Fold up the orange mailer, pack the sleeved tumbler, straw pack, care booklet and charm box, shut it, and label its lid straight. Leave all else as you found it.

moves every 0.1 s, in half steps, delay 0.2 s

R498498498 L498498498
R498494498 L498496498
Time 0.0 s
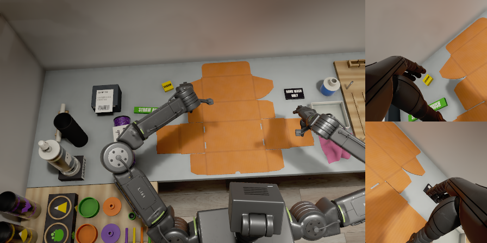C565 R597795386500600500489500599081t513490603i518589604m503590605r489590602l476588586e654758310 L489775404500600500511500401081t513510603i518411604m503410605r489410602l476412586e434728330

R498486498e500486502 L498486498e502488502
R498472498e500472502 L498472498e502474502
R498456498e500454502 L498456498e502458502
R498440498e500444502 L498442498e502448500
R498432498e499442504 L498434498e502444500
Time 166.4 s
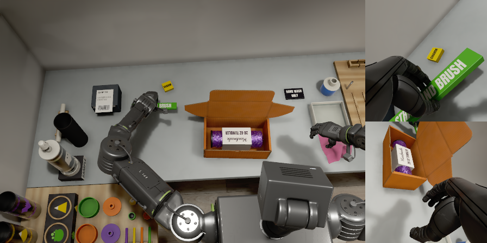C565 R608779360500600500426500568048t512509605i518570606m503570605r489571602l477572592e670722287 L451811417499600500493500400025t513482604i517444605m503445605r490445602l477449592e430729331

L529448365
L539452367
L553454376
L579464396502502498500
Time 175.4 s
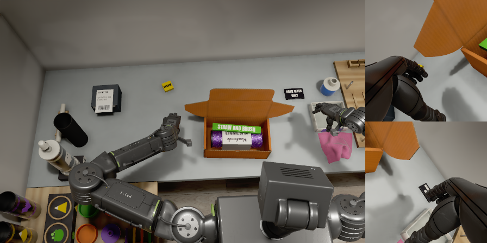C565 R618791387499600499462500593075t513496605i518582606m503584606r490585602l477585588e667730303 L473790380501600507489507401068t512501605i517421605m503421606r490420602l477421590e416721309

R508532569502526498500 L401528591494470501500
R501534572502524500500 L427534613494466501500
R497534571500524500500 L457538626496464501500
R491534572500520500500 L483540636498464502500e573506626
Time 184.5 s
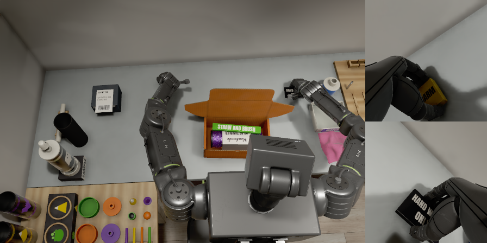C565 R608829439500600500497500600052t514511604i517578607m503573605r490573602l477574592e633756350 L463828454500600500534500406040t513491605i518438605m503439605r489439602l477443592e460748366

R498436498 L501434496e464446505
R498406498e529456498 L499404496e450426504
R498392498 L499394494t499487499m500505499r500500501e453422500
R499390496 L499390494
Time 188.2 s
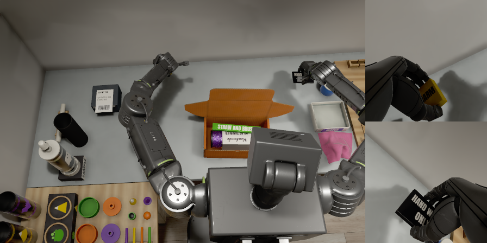C565 R608794438500600500497500600051t513511604i517577608m503573605r490573602l477574592e641735347 L464794453500600499534500406040t513491604i518438605m503439605r489439602l477443592e448720364

B449507486
B457505488
B472503492
hold
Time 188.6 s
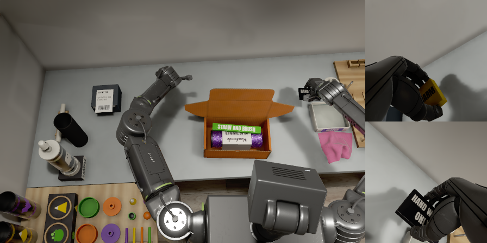C565 R612793414500600501501499600051t513511604i517577607m504573605r490573602l477574592e642735323 L467793434500600500531501405040t513491604i518438605m503439605r489439602l477443592e448719347

hold
L501504506
hold
hold
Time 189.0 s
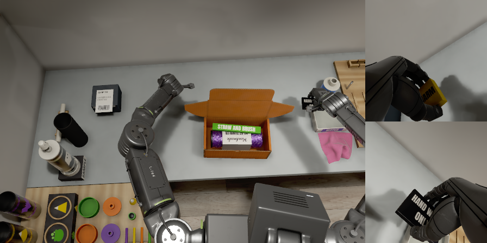C565 R613794407500600500502500600052t513511604i517577607m504573605r490573602l477574592e641735315 L469794429500600500529500404040t513491604i518438605m503439605r489439602l477443592e450721342

hold
hold
hold
hold
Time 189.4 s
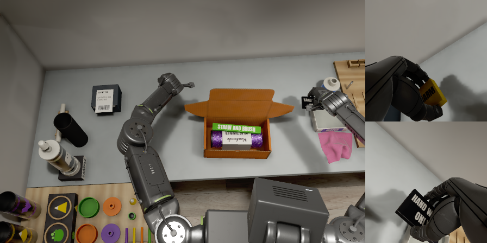C565 R613793407500600500502500600052t513511604i517577607m504573605r490573602l477574592e641735315 L469793429500600500529500404040t513491604i518438605m503439605r489439602l477443592e449720342

Lt500487499m501506498
hold
hold
hold
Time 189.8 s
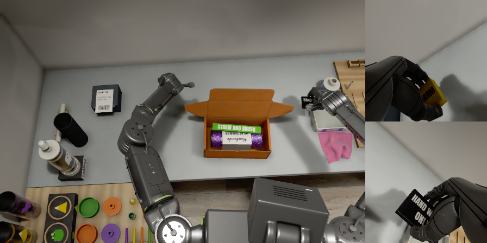C565 R613794408500600500502500600052t513511604i517577607m504573605r490573602l477574592e641735315 L469794430500600500529500404040t513491604i518438605m503439605r489439602l477443592e449720342

hold
R513518466 L479496481
R527534430 L458492465
R521532390 L441488449
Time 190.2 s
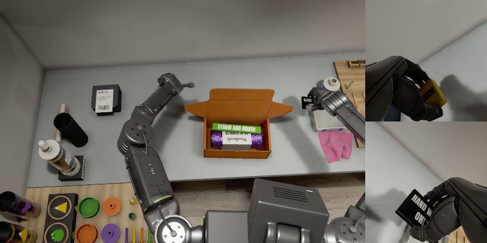C565 R613794407500600500502500600052t513511604i517578607m504573605r490573602l477574592e641735315 L469794429500600500529500404040t513492604i518438605m504439605r489439602l477443592e449720342

R504514368 L437488440
R477494358 L438488436
R454486363502500502500 L440490434500502500500
R425484384503500503500 L454494427502506498500e429482448
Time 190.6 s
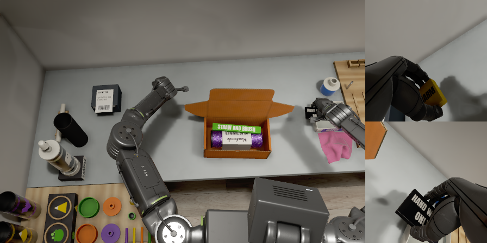C565 R616798395501600500502500600052t513511604i517578607m504573605r490573602l477574592e648735305 L463793423500600500529500404040t513492604i518438605m504439605r489439602l477443592e440718337

R397488408507498506500 L470494420504510499500
R374492440509496506500e487522514 L487496415504514499500
R360496466513496507500e471536541 L500496414504518501500
R353500487515494507500e455552558 L510498414504520501500
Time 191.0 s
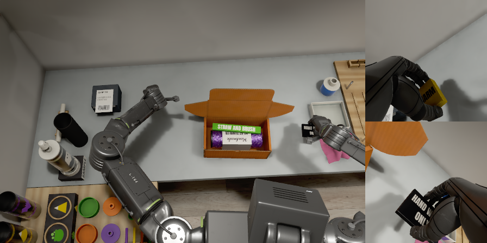C565 R607796376500600503502497600052t513511604i517578607m504573605r490573602l477574592e654734295 L455791413500600502527502404040t513492604i518438605m504439605r489439602l477443592e429715329

R351502497515494507500e443560566 L516498414504522501500
R351504501515494507500 L523498413506522499500
R351502501515494507500 L527498414506522499500
R350504503515494507500 L529498414506522499500
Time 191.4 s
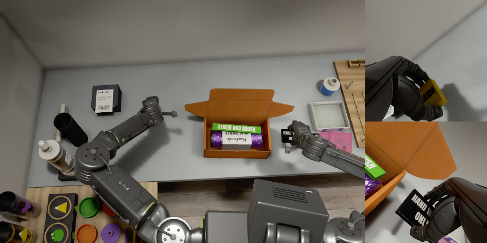C565 R585796372496599509500491600052t513511604i517578607m504573605r490573602l477574592e648741301 L456791400499600504518504402040t513492604i518438605m504439605r489439602l477443592e420714320

R350504503515494507500e405564563 L531498414506522501500
R350504503517494508500e399560560 L531498414506522501500
R358502502515494507500e398552554 L530500418506522501500
R396500500e423538537 L523500440
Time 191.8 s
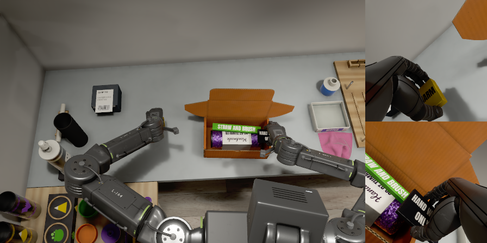C565 R562797373492598517497483599052t513511604i517578607m504573605r490573602l477574592e636751311 L460791387500600508506508400040t513492604i518438605m504439605r489439602l477443592e414715311

R439500499507498504500e453522519 L514498464
hold
hold
hold
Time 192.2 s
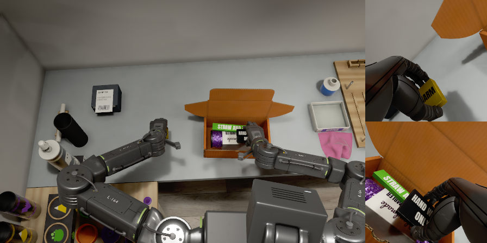C565 R543798373489597522495477597052t513511604i517578607m504573605r490573602l477574592e623758318 L463791377500599511497511401040t513492604i518438605m504439605r489439602l477443592e411716305

hold
hold
hold
R503498497
R505498497 L502498500
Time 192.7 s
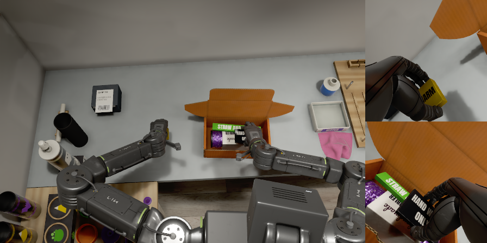C565 R542798373488597523496476597052t513511604i517578607m504573605r490573602l477574592e622758318 L464791377500599510496510401040t513492604i518438605m504439605r489439602l477443592e410716305

hold
hold
R502500498
hold
hold
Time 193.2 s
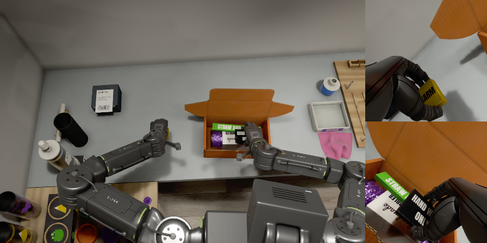C565 R543798373488597523496476597052t513511604i517578607m504573605r490573602l477574592e622758318 L464791377500599510496510401040t513492604i518438605m504439605r489439602l477443592e410716305

R502516502
R501530504
R501542504
R502544502
R502538500
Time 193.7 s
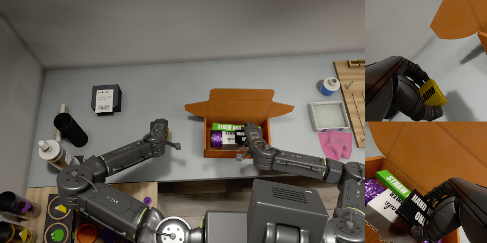C565 R543801374488597523496476597052t513511604i517578607m504573605r490573602l477574592e622759317 L464791377500599510496510401040t513492604i518438605m504439605r489439602l477443592e410716305

R502530498
R502518498
hold
hold
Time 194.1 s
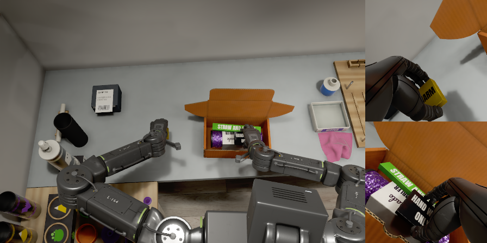C565 R543806374488597523495476597052t513511604i517578607m504573605r490573602l477574592e621761316 L464791377500599510496510401040t513492604i518438605m504439605r489439602l477443592e411716305

Rt501510499r499499500 Lt501486499i500506499m499506498
hold
hold
hold
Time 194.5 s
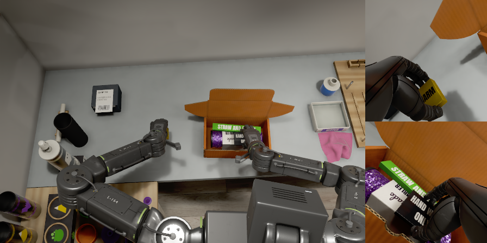C565 R543807374488597524495476597052t514511604i517578607m504573605r489573602l477574592e621762316 L464791377500599510496510401040t513492604i518438605m503439605r489439602l477443592e411716305

Rt499505500i500501500m500496500
Rt499500500i500501500m500499500r501500500
Rt500499500m500501500r500501500l500501500
Rt500499500i500502500m500502500r500502500l500502500
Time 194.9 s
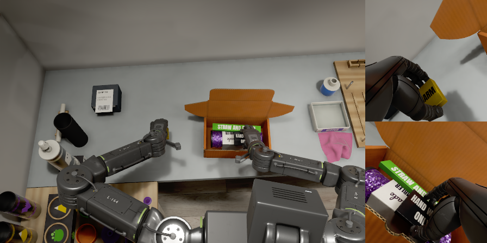C565 R543807374488597523496476597053t514511605i517578607m503574605r489573602l477574592e621762316 L464791377500599510496510401040t513492605i518438605m503440605r489439602l477443592e411716305

Rt500498500i500503499m500502500r500503500l500503499
Rt500497500i500504499m500503500r500504500
Rt499491500i500508498m500505500r500506500l500505498
Rt499491500i501509498
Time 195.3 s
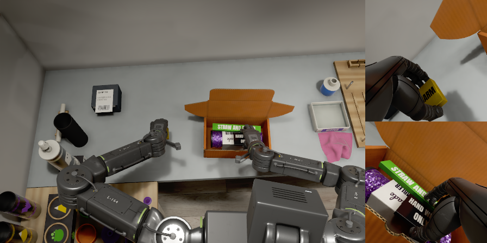C565 R543807374488597523496476597056t514508605i517578607m503576605r489576602l477576591e621762316 L464791377500599510496510401040t513492605i518438605m503440605r489439602l477443592e411716305

Rt499493500
hold
Rt499497500i500501500r501500500
Ri500499500
R501486496t499498499i500498500 Lt499486499
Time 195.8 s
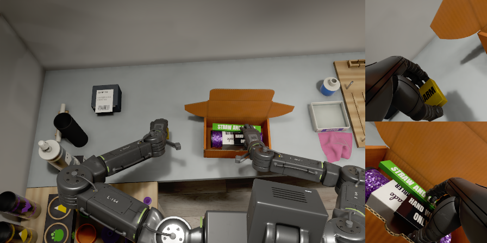C565 R543807374488597523496476597071t513499605i518586605m503580605r489581602l477581589e621762316 L464791377500599510496510401040t513492605i518438605m503440605r489439602l477443592e410716305

R501462496i500497500e505484513
R500440498t500498499i500497500e508474518
R502426498i500497500e510470521
R502434498e506474518
R500454498t500501501i500499500
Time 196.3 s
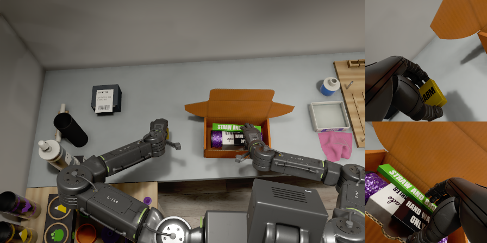C565 R543803374488597524496476597071t512498604i518582605m503580605r490581602l477581589e621760317 L464791377500599510496510401040t512492605i518438605m503439605r489439602l477443592e410716305

hold
Rt500501500
hold
hold
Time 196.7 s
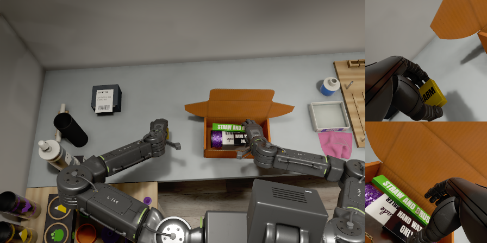C565 R543795374488596524496476597070t512498605i518581605m503580605r490581602l477581589e622757319 L464791377500599510496510401040t512492605i518438605m503439605r489439602l477443592e410716305

hold
R539498490498486498500
R576496481498470498500 L509500498
R608492474497458495500 L544504495502502498500
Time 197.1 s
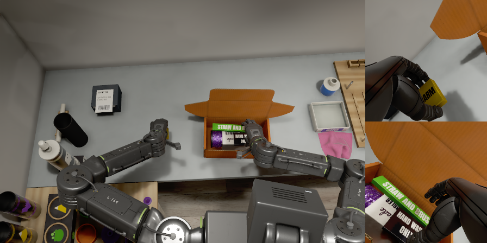C565 R543795374488597523495476597069t512498604i518581605m503580605r490581602l477581589e622757319 L464791377500599510496510401040t512492605i518438605m503439605r489439602l477443592e410716305

R619490470497452497500 L585506494503504497500e535506559
R623490469495450497500 L618510493506506493500e549510578
R623490469495450497500 L632512493506508493500e561520587
R623492469495450495500 L637512492506508493500e568526586
